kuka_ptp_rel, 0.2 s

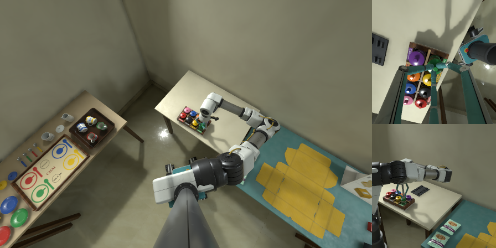R joints 43 62 -54 118 -112 93 108, 380 -245 107, 0 0 -100, -50 86 0, 7, tips 0 -6 199, 11 7 199, -10 5 199. Torso joints 444. Base. Camera 34 -24 1143, 35 -9 -93, -25 -97 0

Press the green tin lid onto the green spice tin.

PTP_REL {A1 -0.69, A2 -0.26, A3 -0.43, A4 -0.53, A5 -0.85, A6 -0.87, A7 -0.18}
GRIP(0.0)
